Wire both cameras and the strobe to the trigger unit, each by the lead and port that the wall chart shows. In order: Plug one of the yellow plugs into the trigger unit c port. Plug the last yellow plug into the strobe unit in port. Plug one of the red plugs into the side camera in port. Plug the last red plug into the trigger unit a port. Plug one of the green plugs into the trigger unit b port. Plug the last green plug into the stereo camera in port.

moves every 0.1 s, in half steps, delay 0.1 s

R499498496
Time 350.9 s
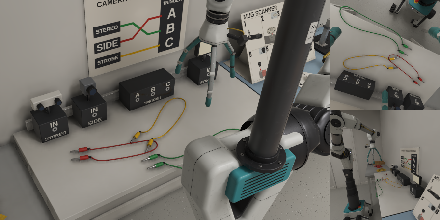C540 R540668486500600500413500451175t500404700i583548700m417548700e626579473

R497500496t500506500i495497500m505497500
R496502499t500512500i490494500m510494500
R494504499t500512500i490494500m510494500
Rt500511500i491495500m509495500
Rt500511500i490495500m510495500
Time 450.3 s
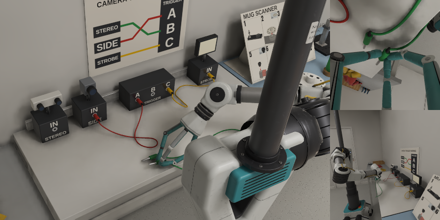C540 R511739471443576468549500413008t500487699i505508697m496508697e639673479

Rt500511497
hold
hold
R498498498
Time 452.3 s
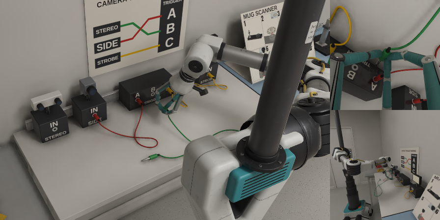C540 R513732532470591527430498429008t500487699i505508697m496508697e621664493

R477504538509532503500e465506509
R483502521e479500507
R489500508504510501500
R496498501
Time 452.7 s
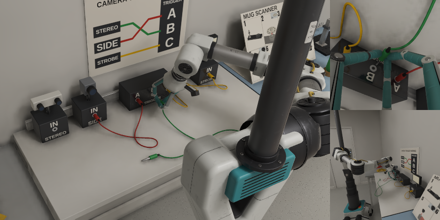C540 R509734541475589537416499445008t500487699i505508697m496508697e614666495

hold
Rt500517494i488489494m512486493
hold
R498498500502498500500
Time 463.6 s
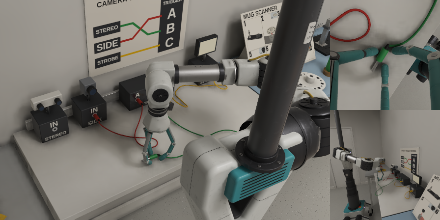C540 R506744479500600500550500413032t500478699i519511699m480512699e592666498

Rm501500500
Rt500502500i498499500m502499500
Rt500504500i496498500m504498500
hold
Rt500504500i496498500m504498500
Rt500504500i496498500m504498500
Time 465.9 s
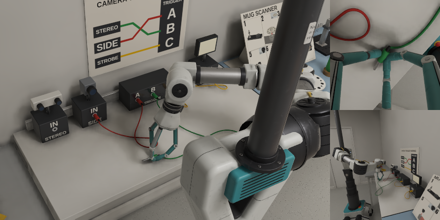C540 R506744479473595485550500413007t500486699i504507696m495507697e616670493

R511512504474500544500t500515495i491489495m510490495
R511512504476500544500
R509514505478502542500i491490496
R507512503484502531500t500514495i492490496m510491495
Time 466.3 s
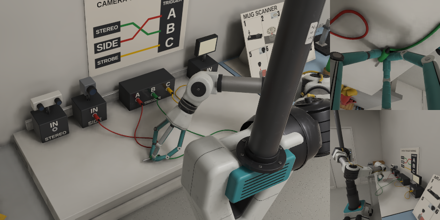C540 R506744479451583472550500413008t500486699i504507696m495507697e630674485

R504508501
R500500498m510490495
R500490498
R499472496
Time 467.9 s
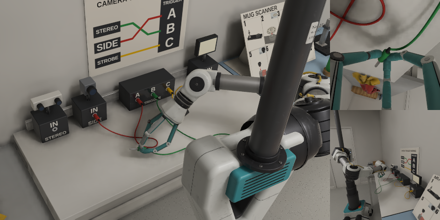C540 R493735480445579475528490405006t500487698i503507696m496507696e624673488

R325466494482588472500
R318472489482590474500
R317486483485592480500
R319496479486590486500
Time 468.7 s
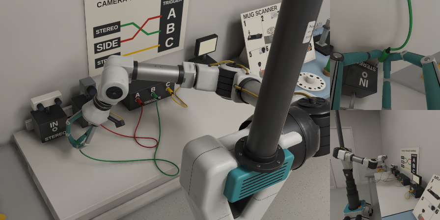C540 R438732479455589507438475426006t500487698i503507696m496507696e561671492

R439510525498546502500
R463506526498534502500
R480502517
R491500507
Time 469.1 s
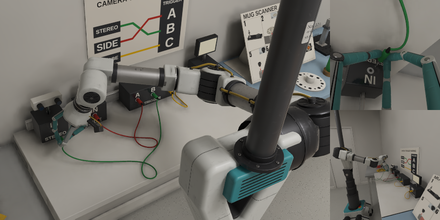C540 R428734483458589516421473445006t500487698i503507696m496507696e547671487

hold
hold
hold
R495500507502500502500
R492502515502498502500i468475479
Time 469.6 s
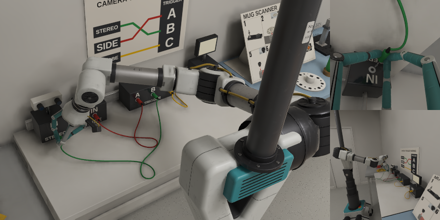C540 R427734484458589517420473446006t500487698i503507696m496507696e546671486

R489502520
R489500518
R488498514
R490498512
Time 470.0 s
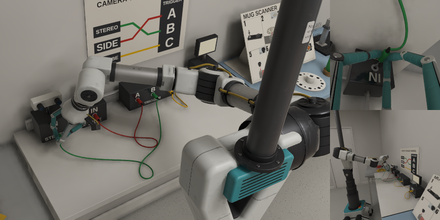C540 R426734488457589517421473446006t500487698i503507696m496507696e545671486

R493498507
hold
R498498498
hold
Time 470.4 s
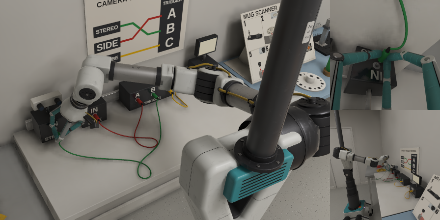C540 R425734489457589518421473445006t500487698i503507696m496507696e545671486

hold
R496498503
R493498507
R490498512
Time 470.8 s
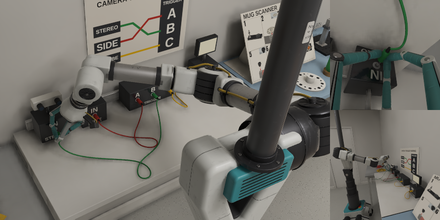C540 R424734489457589518421473445006t500487698i503507696m496507696e544671485

R488498514502500502500
R490500514511504506500
R490504512522508515500e511500506
R493506507531510520500i467476479
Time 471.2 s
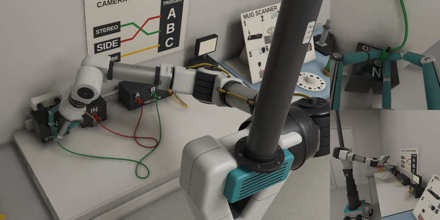C540 R423734491456588520421473445006t500487698i504507696m497507696e543670485

R491506509534512523500
R488506514530510522500
R485504520525508518500
R482502525518506511500
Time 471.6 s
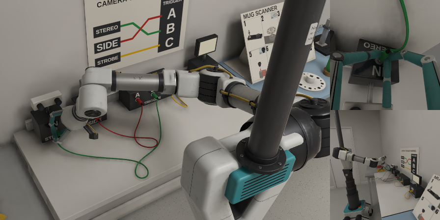C540 R422735492448577538421473446006t500487698i505507696m498507696e546672486

R480502527
hold
Rt500534485
hold
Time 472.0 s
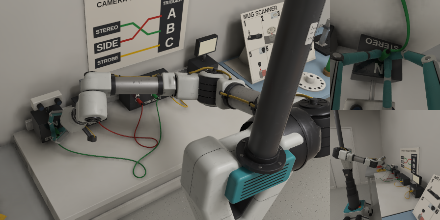C540 R421734494447574541420473446006t500487698i506507697m499507695e546673485

hold
R495500505
R498500500
R501500496
R503500493
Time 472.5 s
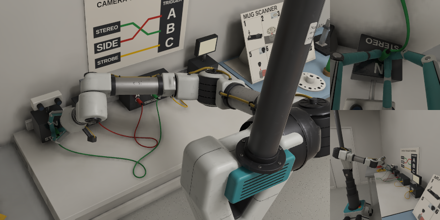C540 R421734494447573542420473446006t500487698i505507697m499507696e546673485

hold
hold
hold
R500500498
R498500500t500526489i474481485m524481485
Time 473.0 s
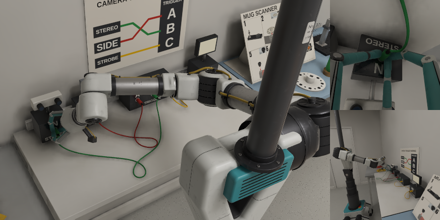C540 R421734494446573542421473446007t500487698i505507697m498507696e546673486

Rt500509497i491493496m508493496
Rt500499500i500500501m499500500
Rt500499500i501500500m499501500
Rt500499500i501500500m499501500
Rt500499500i501500499m499501500
Rt500499500m498500500
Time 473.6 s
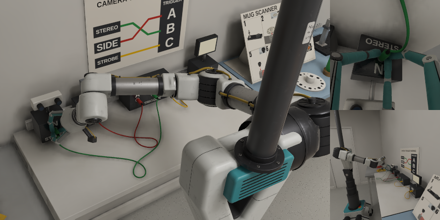C540 R421735494446573542421473446013t500484698i508509697m497509696e546673486

hold
Rt500498500i501501500m496501501
R503496493t500491500i510504501m484505502
R506494489t500485501i516506502m473509503
R513488480i515505502m469509504
R518480471t500495501i509503501m469508504
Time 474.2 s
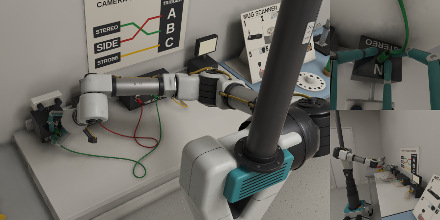C540 R422735493446573542421473446029t500474699i518513698m490512696e547673486

R526462458495500495500t500499500m471507503e506480511
R532444445490500485500m477506502
R541418433480500475500i501500500
R543400425475500465500m506498501
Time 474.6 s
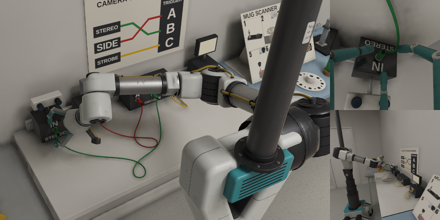C540 R426730488448575540420474446059t500469699i526516699m458520699e548671487

R543394425472500464500m515495500
R540398429472498464500m515495500
R535412438475500467500
R529426449480500473500m504499500
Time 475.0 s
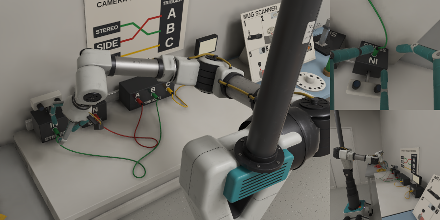C540 R434716476463588529416481449052t500469699i527515699m469517700e543662488

R522444460485500480500
R516460471490500485500
R509476482493500491500
hold
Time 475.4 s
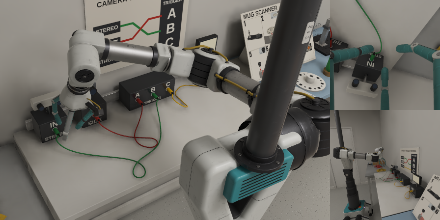C540 R439706468475595519414488451050t500469699i527515699m473516700e537655486

hold
hold
hold
hold
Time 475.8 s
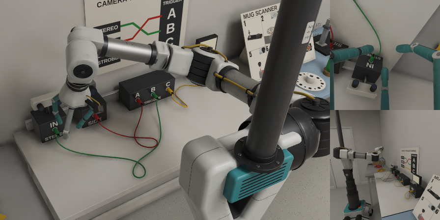C540 R439705467477596518414488451050t500469699i527515699m473516700e537655486

hold
hold
hold
hold
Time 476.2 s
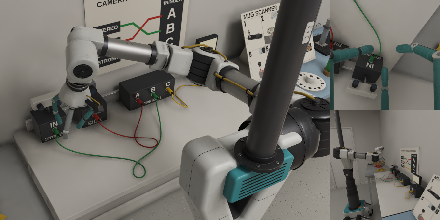C540 R439705467477596518414488451050t500469699i527515699m473516700e537655486

hold
hold
hold
hold
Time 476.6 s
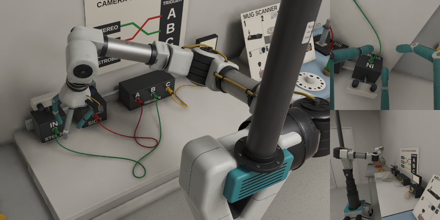C540 R439705467477596518414488451050t500469699i527515699m473516700e537655486

done
